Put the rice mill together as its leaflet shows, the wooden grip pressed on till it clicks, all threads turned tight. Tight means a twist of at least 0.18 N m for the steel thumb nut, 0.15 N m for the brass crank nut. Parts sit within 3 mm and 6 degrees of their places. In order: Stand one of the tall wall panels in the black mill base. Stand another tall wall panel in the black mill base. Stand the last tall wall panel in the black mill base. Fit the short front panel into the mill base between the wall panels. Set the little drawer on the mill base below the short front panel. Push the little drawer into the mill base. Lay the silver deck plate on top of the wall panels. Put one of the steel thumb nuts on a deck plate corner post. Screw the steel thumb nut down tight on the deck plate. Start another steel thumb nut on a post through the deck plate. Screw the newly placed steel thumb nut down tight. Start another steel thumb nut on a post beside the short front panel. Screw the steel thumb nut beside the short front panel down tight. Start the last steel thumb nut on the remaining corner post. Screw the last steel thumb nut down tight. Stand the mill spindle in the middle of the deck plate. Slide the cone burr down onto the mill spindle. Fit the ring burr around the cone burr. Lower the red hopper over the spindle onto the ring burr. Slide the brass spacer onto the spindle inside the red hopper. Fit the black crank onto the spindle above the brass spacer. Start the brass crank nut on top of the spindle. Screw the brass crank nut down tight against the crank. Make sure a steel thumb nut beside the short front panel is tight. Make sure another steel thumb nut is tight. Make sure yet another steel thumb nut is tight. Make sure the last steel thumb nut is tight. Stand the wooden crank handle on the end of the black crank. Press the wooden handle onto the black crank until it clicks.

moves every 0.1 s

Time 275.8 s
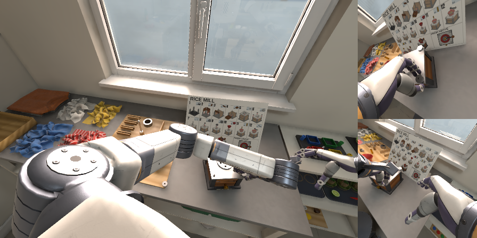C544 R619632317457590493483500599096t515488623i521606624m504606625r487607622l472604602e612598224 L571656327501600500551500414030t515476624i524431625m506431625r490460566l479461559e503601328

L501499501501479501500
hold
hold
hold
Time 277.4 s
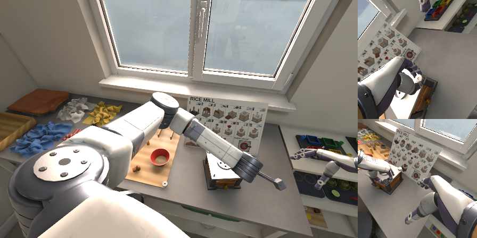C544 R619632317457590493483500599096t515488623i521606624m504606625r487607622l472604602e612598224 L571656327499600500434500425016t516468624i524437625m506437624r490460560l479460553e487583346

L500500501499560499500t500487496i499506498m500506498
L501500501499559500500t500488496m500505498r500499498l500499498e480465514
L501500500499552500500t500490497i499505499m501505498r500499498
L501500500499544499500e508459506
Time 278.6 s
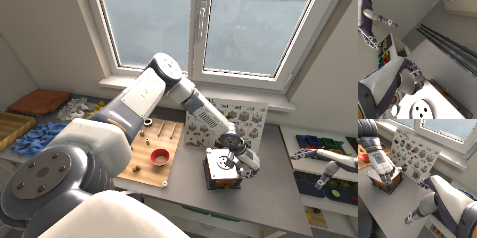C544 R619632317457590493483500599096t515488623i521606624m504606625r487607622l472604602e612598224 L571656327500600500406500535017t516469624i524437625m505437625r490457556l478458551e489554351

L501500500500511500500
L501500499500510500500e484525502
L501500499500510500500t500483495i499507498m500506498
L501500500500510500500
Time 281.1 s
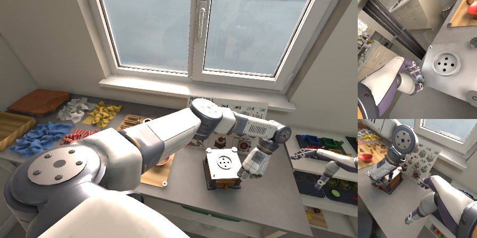C544 R619632317457590493483500599096t515488623i521606624m504606625r487607622l472604602e612598224 L571656327501600500569499572021t516471624i524435625m506436625r490457556l478458551e517579331

L499500502500440501500i500498500
L499500502500440500500i500499500e446500533
L498500501500440499500m500499500r500501502l500501501
L499499500500440500500t500501500i500499500m500499500r500502506l500501503
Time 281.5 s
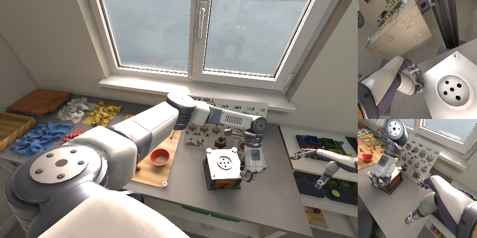C544 R619633317457590493483500599096t515488623i521606624m504606625r487607622l472604602e612598224 L571656327500600500490500600027t516474624i524432625m506432625r490457556l478458551e498580342

L499499500500441500500m500499500r500501504l500501503e446493522
L500500500500446499500m500499500r500503504l501502506
L499500500500452499500t499501500r500502504l500501503e470478514
L499500499500458499500l500500503
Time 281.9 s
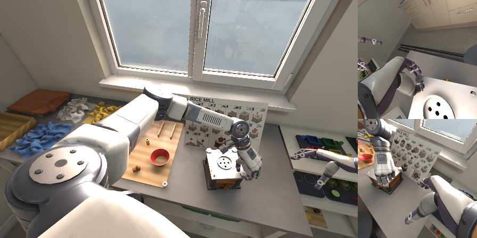C544 R619633317457590493483500599096t515488623i521606624m504606625r487607622l472604602e612598224 L571656327499600500427499568029t515475624i524431625m506431625r490460562l478461557e481576349

L500499500500466500500l500500502e495470508
L500500499500474500500r500500502
L501500500500478500500e509470503
L500501500500479500500r500499501l501500501
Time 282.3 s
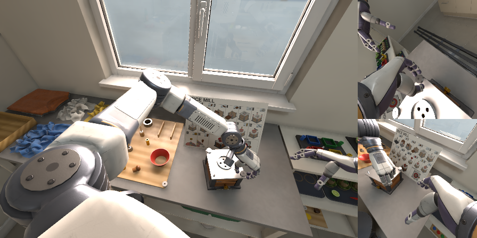C544 R619633317457590493483500599096t515488623i521606624m504606625r487607622l472604602e612598224 L571656327500600500407500536029t515475624i524431625m506431625r490461565l478461559e481565352

L499500500499479500500
L499500498499475500500
L499500499500469500500
L500500501501465500500
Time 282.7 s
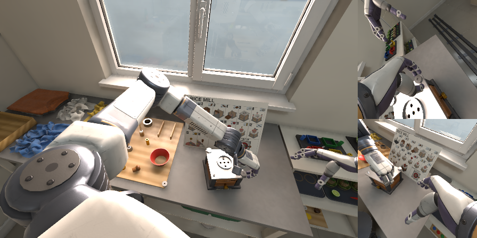C544 R619632317457590493483500599096t515488623i521606624m504606625r487607622l472604602e612598224 L570656326499600499400499504029t515475624i524431625m506431625r491460566l479461559e478568352

L501499502501459500500e492536493
L502499501500451499500
L502500500500444499500e517533486
L501500499501441500500
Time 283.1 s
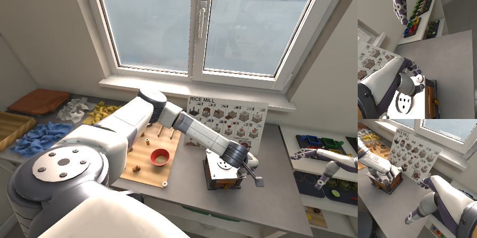C544 R619632317457590493483500599096t515488623i521606624m504606625r487607622l472604602e612598224 L571656327500600499416499446029t515475624i524431625m506431625r491460566l479461559e478582348

L501500499501441500500e538528479
L501501499501441501500
L501501500500441501500e543525472
L500501499500440501500
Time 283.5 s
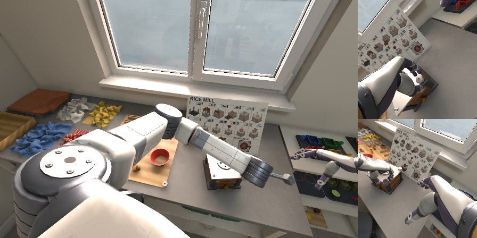C544 R619632317457590493483500599096t515488623i521606624m504606625r487607622l472604602e612598224 L571656327501600500469500405029t515475624i524431625m506431625r491460566l479461559e492592340

L500500499500440501500e540520467
L500501498500441501500e541507471
L501500498500451501500e536493481
L501500499500471501500
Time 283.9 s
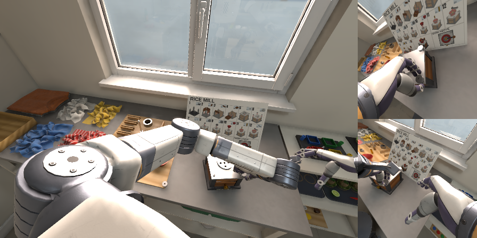C544 R619633317457590493483500599096t515488623i521606624m504606625r487607622l472604602e612598224 L571656327501600500551500414029t515475624i524431625m506431625r491460566l479461559e506596329

hold
hold
hold
hold
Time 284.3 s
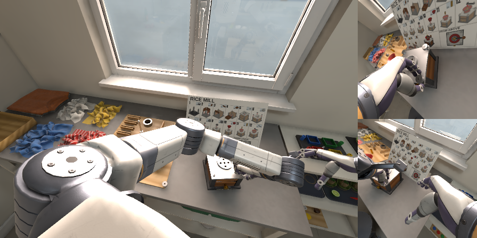C544 R619633317457590493483500599096t515488623i521606624m504606625r487607622l472604602e612598224 L571656326500600500559500419029t515475624i524431625m506431625r491460566l479461559e508595328

Le503491504
Le506482507
Le508477509
Lt500499500i499501500m500501500e508476508
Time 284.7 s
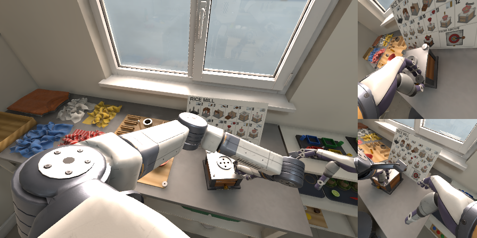C544 R619633317457590493483500599096t515488623i521606624m504606625r487607622l472604602e612598224 L571656327500600500559500419029t515475624i524431625m506431625r491460566l479461559e510590330

L500500500500501500500t500495500i499505500m500505500e507480506
Le505484504
L500500500500502500500t500495500i500504500m500505500
L500500500500502500500t501494498i500502499m500502499
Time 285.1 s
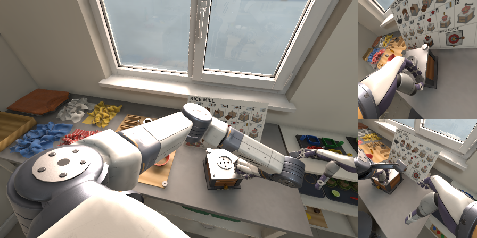C544 R619632317457590493483500599096t515488623i521606624m504606625r487607622l472604602e612598224 L571656327500600500558500418021t515471624i523435625m506435625r491460566l479461559e512584332

L500500500500516500500t502481493i499509497m500508496r500500498l500500498
L500500500500536500500t503470487i498515494m499514493r500500497e486486516
L499499501500552500500t503470488i498515495l500500497
L499499501500558500500t503469486i498515494m500515493r500500497
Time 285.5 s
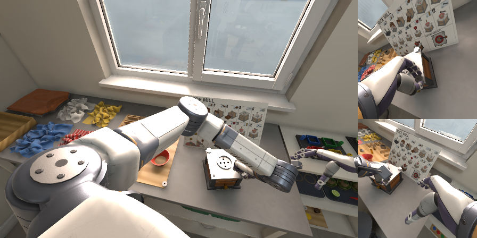C544 R619632317457590493483500599096t515488623i521606624m504606625r487607622l472604602e612598224 L571656327500600500522500403016t515468623i524437624m505437624r491460563l479461557e507580337

L499499501500558500500i497516495m500515494r499500497l501499498
L500499501500559500500t503471487i497515495m500514494l501499498
L500499501500559500500t502474490i498513496m500512495r500500497l500499498e462476523
L500499501500559500500t501478492i499511497m501510496l500500498
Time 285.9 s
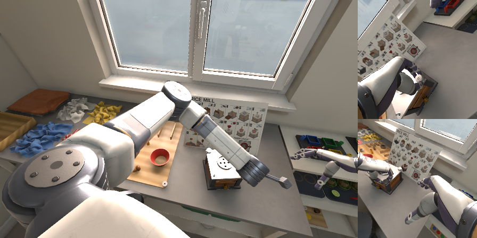C544 R619632317457590493483500599096t515488623i521606624m504606625r487607622l472604602e612598224 L571656327499600500448500415016t516468624i524437625m505437624r490460560l479460555e495572346

L500499501499559500500t501482494i499509497m500508497r500499497l500500498e469471516
L501500501499560500500t500486496i498507498m500506498l500499498
L501500500499557499500t500490497i498505498m500505498l500499498e493463506
L501500499499554499500t500491498i499504499m501504499r500499499
